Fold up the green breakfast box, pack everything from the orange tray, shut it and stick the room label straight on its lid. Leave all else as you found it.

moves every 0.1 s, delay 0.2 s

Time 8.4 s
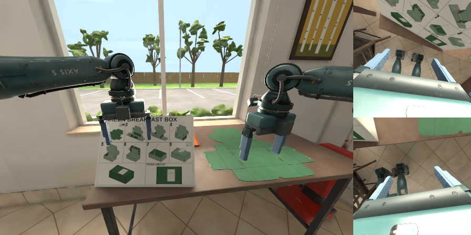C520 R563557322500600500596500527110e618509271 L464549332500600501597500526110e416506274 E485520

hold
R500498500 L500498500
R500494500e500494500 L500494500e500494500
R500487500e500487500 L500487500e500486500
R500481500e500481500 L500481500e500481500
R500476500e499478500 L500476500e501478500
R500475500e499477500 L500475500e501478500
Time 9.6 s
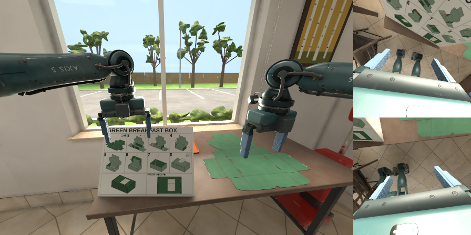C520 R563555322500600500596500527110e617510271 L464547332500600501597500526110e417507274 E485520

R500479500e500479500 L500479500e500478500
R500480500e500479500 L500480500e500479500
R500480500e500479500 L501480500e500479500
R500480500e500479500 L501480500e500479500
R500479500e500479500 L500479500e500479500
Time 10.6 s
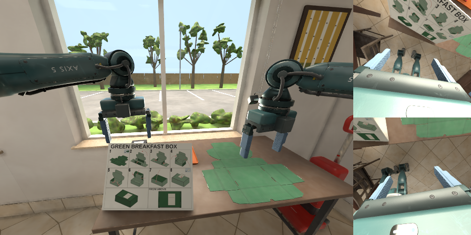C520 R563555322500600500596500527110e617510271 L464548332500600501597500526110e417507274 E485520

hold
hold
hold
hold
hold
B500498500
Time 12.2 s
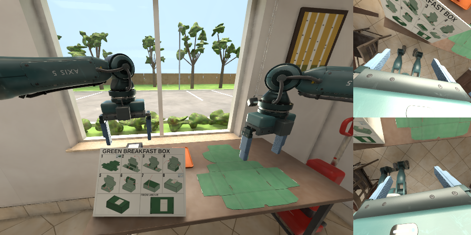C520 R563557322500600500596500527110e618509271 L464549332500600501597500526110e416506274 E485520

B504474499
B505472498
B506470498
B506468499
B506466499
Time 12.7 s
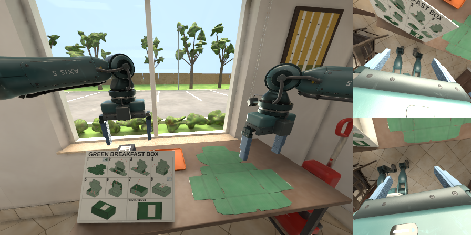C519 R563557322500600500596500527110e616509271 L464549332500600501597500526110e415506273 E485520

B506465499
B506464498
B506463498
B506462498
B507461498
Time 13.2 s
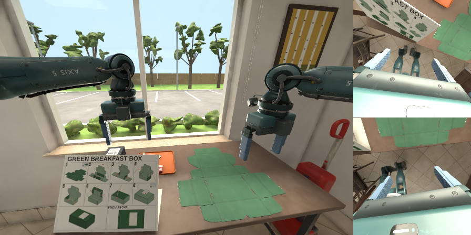C520 R563557322500600500596500527110e616509270 L464549332500600501597500526110e414506273 E485520

B507460498
B507460499
B507459499
B507459498
B507459498
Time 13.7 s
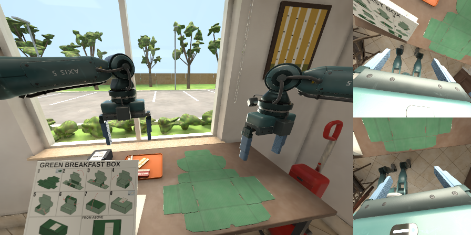C520 R563557322500600500596500527110e618509271 L464549332500600501597500526110e416506274 E485520

B507459498
B508458498
B507459498
B507460498
B507460498
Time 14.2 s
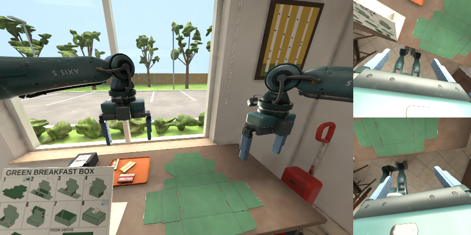C520 R563557322500600500596500527110e616509270 L464549332500600501597500526110e414506273 E485520

B507461499
B507462499
B506463498
B506464498
B506466499
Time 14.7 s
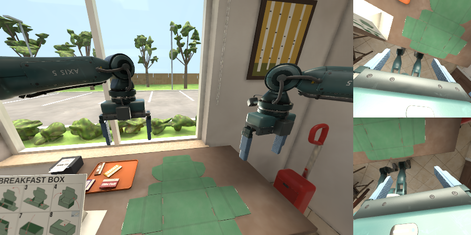C520 R563557322500600500596500527110e616509270 L464549332500600501597500526110e414506273 E485520

B506467499
B505469498
B505470498
B505472499
B505473499
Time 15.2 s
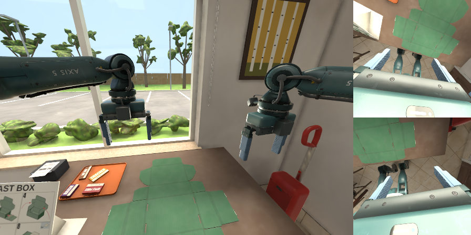C520 R563557322500600500596500527110e618509271 L464549332500600501597500526110e416506274 E485520

L499500500 B504475499
B504478499
B504480499
B503482499
B503484499
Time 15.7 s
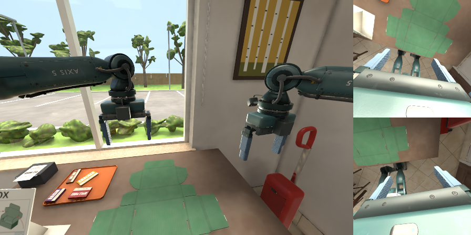C520 R563557322500600500596500527110e616509271 L464549332500600501597500526110e415506274 E485520

B502486500
B502489500
B501491500
B501494499
B501496500
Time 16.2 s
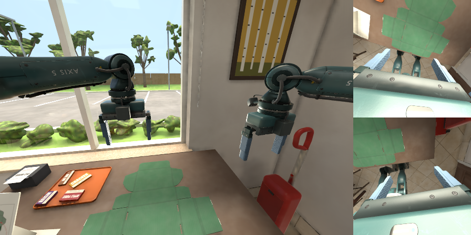C520 R563557322500600500596500527110e618509271 L464549332500600501597500526110e416506274 E485520

hold
hold
hold
hold
hold
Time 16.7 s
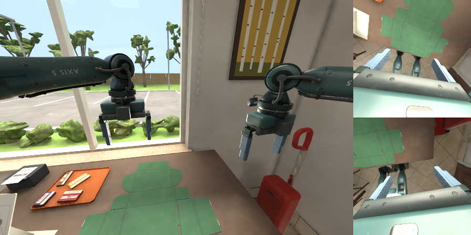C520 R563557322500600500596500527110e618509271 L464549332500600501597500526110e416506274 E485520

hold
E509510
E530534
E555563
E570581
E567578
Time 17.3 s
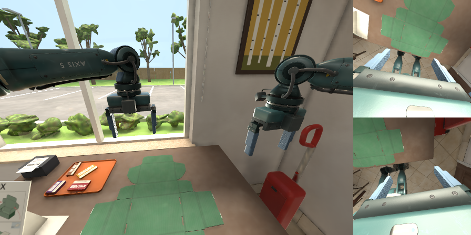C524 R569555318500600500598500520110e620508264 L471548334500600501598500520110e419505280 E489524

E546553
hold
hold
hold
hold
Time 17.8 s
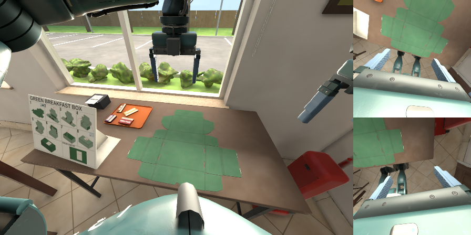C541 R591548299500600500600500494110e626500233 L501540341500600501600500493110e437497302 E505542

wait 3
L501501499500500499500
L505503498499499498500
L510505495497497495500
L516507493496496492500e500502501
L521509490494494490500e499502501
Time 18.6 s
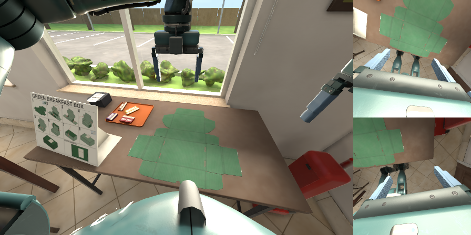C542 R591547299500600500600500493110e626500233 L503541340503600500600497493110e437497303 E505542

L526510486492492488500e499504503
L531511483490490485500e497506504
L535510480488488484500e497508504
L537507478484485483500e497508504
L540504476481482481500e496509504
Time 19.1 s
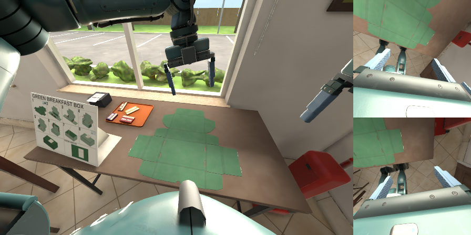C542 R591548299500600500600500493110e626500233 L516546333525596488597476509110e436500304 E505542

L541500476477479481500e495510504
L542496477473476482500e496511505
L541492480469473483500e495512506
L538490486466471484500e494512505
L534489493462468486500e494513505
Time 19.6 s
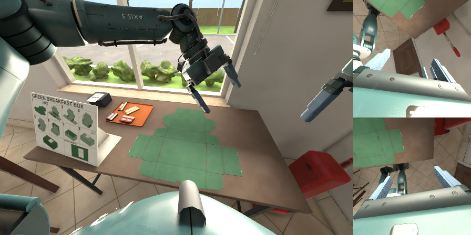C542 R591547299500600500600500493110e626500233 L540546320566569469568462562110e435506307 E505542

L530489500458466488500e494514505
L525493508455465490500e494515505
L519500516453464492500e494515505
L512509522452463495500
L504520526451463498500
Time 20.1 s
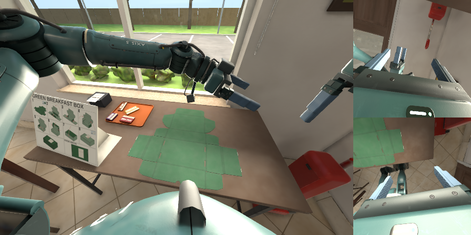C542 R591547299500600500600500493110e626500233 L555542322594531483511520597110e432512309 E505542

L496531527450462500500
L488542525451462503500
L480551519452462505500
L473558512454462508500e494514502
L466564504457463510500e495514502
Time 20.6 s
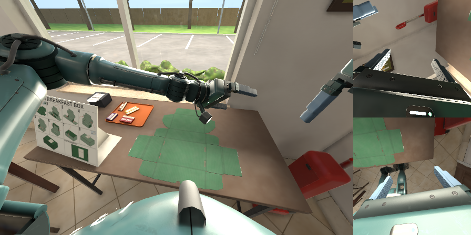C542 R591548299500600500600500493110e626500233 L553557333593532520463583542110e430519311 E505542

L460566495460465512500e496514502
L457562486464467514500
L453558478467468516500
L451552472471470518500
L452545468475474518500e497510501
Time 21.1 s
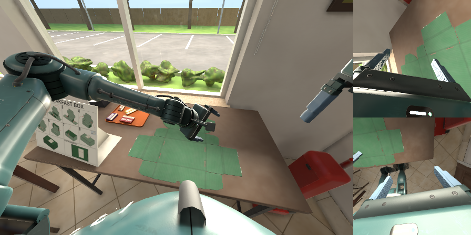C542 R591548299500600500600500493110e626500233 L533590331562570535451570449110e427526312 E505542

L454537466478477518500e497510501
L456530466481479518500e498508501
L460523469485483517500e500506500
L465516472488486515500e500506500
L471511477491489513500
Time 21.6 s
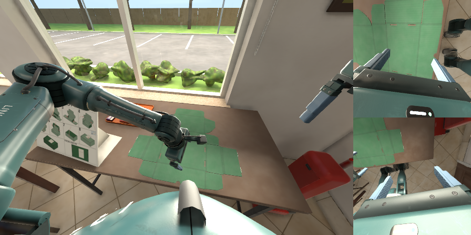C542 R591548299500600500600500493110e626500233 L508611314523595519469526408110e426531312 E505542

L478507482493492510500
L484505487495495507500
L491502493497497504500
L497500497
hold
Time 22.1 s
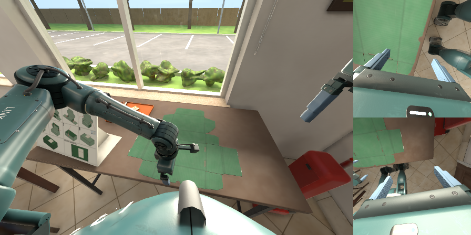C542 R591547299500600500600500493110e626500233 L495616303502600507482508402110e425533312 E505542

L500500500500500500500
L500500501
hold
R499501500
R497502500500502502500
R494504501500504505500
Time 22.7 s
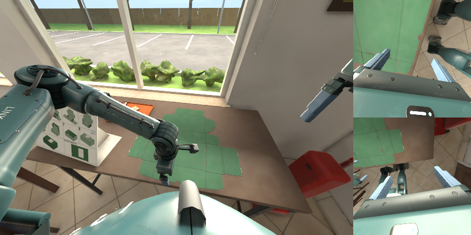C542 R591547299500600500600500493110e626500233 L495616303501600507482507402110e425533312 E505542

R491506501500507508500e502503498
R487509501500510511500e503504497
R483509502500512514500e504507497
R480510503499515516500e504508497
R477510504497518519500e504508496
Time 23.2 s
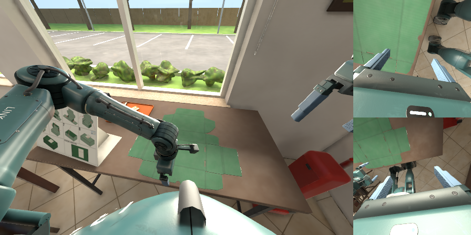C542 R586551299484599501596516479110e628503232 L495616303501600507482507402110e425533312 E505542

R474508505496521522500e505511496
R471506506494524525500e507514495
R470503509491528527500e507515495
R471500512488531529500e507516495
R473497515485533532500e507518495
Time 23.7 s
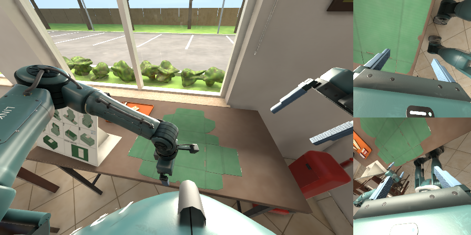C542 R571555302447584506566546440110e630508230 L495616303501600507482507402110e425533312 E505542

R477495519482535534500e507519495
R482493524478538536500e507520494
R488494528473539538500e507522496
R496497531468540540500e506522497
R505503533464540542500
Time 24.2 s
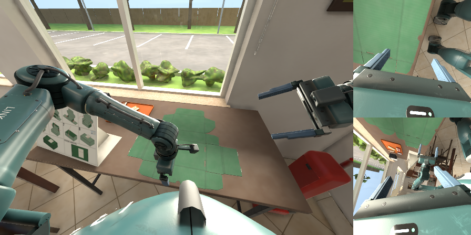C542 R560552312417550526492536407110e633516228 L495616303501600507482507402110e425533312 E505542

R513511534461541544500
R520522534457541546500
R526534532454541547500
R530545528452541548500
R531553523452541550500
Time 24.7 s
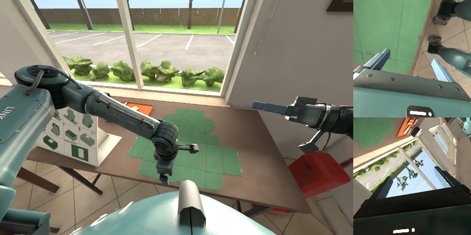C542 R566558329427519565438441447110e636528227 L495616303501600507482507402110e425533312 E505542

R527558518454539550500
R519561513455537549500e498539510
R510563509456536548500e496535516
R498561508456536548500e493537523
R484557507459531543500e491536529
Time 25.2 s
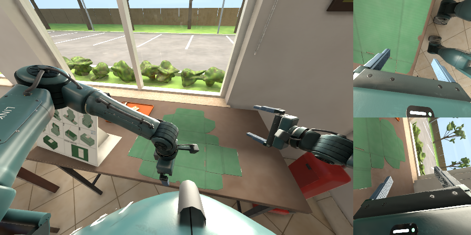C542 R579590340462540584525417551110e636550230 L495616303501600507482507402110e425533312 E505542

R475543510466524534500e489529535
R468531512471519527500e487522539
R463523510473516523500e485516541
R461518508473514519500e484510542
R459515505473512515500e482504544
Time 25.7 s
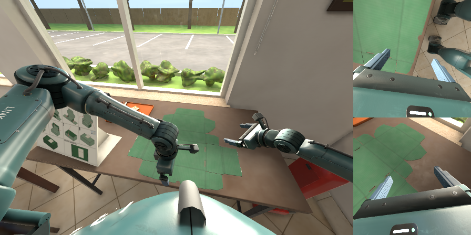C542 R567611344464565567579484559110e631563245 L495616303501600507482507402110e425533312 E505542

R460511502474511511500e481497544
R463507500475510507500e480492543
R467503498477510503500e479488541
R472500497479510500500e479484538
R476497496480510498500e479480535
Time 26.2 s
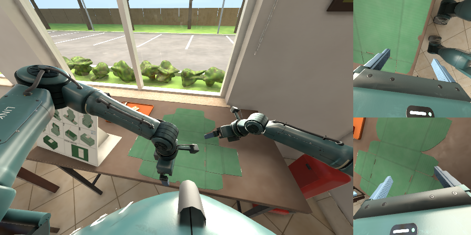C542 R547618345460583539589526537110e621564267 L495616303501600507482507402110e425533312 E505542

R482495495482509496500e479479531
R487493495484509493500e479478528
R491492496486510492500e480475525
R494491497489510491500e481475521
R497489497490509491500e481477518
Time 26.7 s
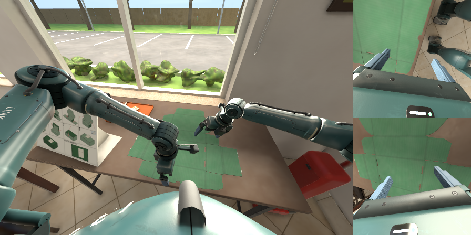C542 R537615343472595516596526511110e610554285 L495616303501600507482507402110e425533312 E505542

R499489497492508491500e484478514
R501490498494508491500e485480512
R502490499495508492500e487480510
R503490500496507493500e487481508
R503492500497506494500e491486505
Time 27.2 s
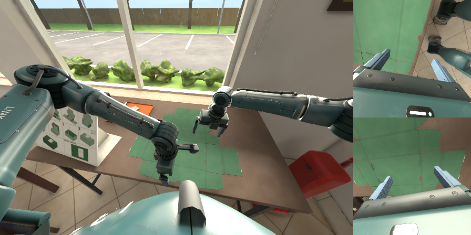C542 R536610341491600503599509490110e600540295 L495616303501600507482507402110e425533312 E505542

R502493499498504495500e491491505
R501495500498503496500e494494503
R501497500e496495502
Re500499500
hold
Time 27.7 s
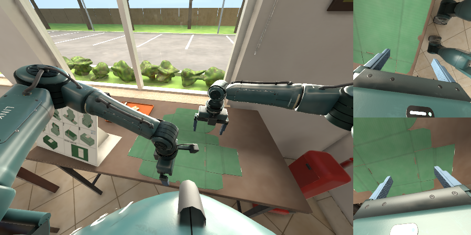C542 R537607341500600500598500482110e596535297 L495616303501600507482507402110e425533312 E505542

hold
hold
R500520500 L500516499500500500460
R500539500 L500531499500500500460
R500549500e492522504 L500539499500500501460
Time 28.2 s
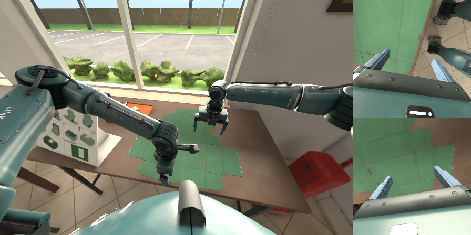C542 R537607341500600500598500482110e596535297 L495616303502600507482507402110e425533312 E505542

R500543501 L500535500500500500461
R501527500501500499500 L499522500
R500510500 L499509500
R500501500
hold
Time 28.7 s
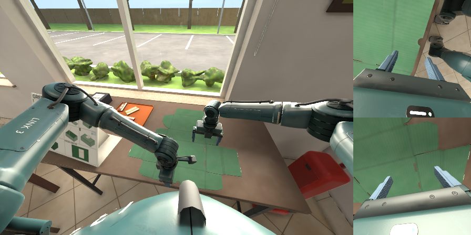C542 R537628341501600500598499482110e593546298 L495633303501600507482507402067e428544313 E505542

L500499500
hold
R500499500
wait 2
R498513499 L500508508
R496526499 L500515516500501500500
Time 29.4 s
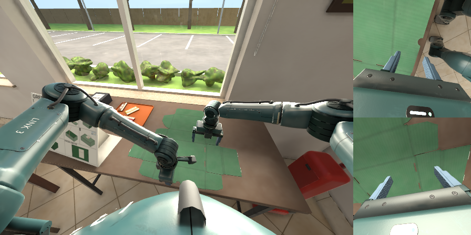C542 R537628341501600500598499482110e593546298 L495633303501600507482507402060e428544313 E505542

R496532498 L499518518
R496529498500499500500 L499517514500501500500
R497523498 L500514508
R499517499 L500511504
R500514500
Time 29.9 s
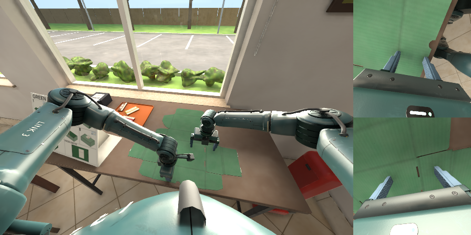C542 R535640340501600500599499483110e590553299 L494640310501600507481507402060e428548313 E505542

R501517500500500500500 L500508501
R501518500e497505501
hold
hold
hold
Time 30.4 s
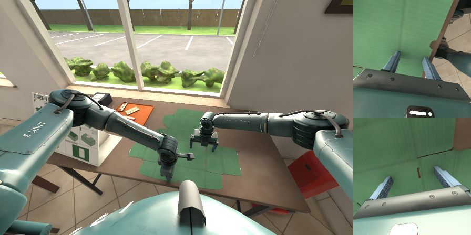C542 R535641341500600501599500483109e589554300 L494640311501600506481506402059e429548314 E505542

R502519498 L500502502
R502519496 L500498500
R503519495 L499495493
L497496486
L498501488
L499507495
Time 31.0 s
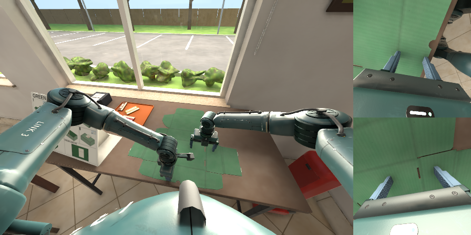C542 R535641341500600501599500483109e589553300 L494639309501600506481507402060e428547313 E505542

L501506503
L502503508
L502502510
L502502509
L502502508
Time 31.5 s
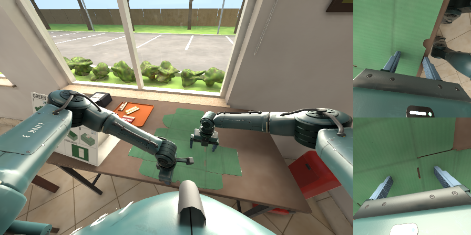C542 R535641341500600501599500483109e589553300 L494640307501600507481507402060e428549313 E505542

hold
hold
L502501508501500500500
L502499509499500500500
L502497509497500501500e502495501
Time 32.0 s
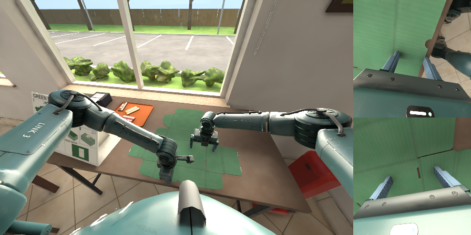C542 R535641341500600502599500483109e589553300 L494640308501600505481505402062e428549313 E505542

L502495509494500501500e502494501
L503494509491500501500e502495501
L503493509489499502500
L503492510488499502500
L504492510487499502500
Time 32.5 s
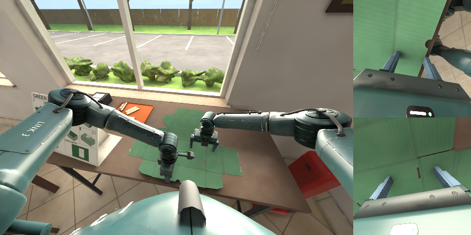C542 R535641341500600502598500483109e589553300 L494639308498600494480494402062e429548314 E505542

L504492511486500502500
L504493511487500502500
L504495510492499501500
L504498508498499499507
hold
